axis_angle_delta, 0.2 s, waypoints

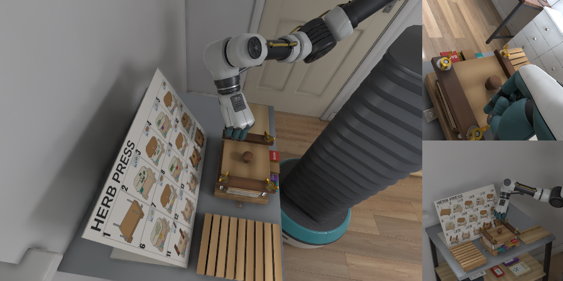R 494 -327 131, 0 0 -100, 28 96 0, 0, tips 21 44 80, 17 47 124, 7 44 74, -10 41 66, -22 39 60. Base. Camera 841 -142 608, -46 -37 -80, -70 71 8

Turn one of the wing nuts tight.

position: -0.5 -1.4 -1.3; rotation: 0.02 0.01 1.00 4.5; thumb: 0.0 0.0 0.0; index: 0.0 0.1 0.0; middle: 0.0 -0.1 0.1; ring: 0.0 0.0 0.1; little: 0.0 0.0 0.0
base: 0.0 0.0 0.0
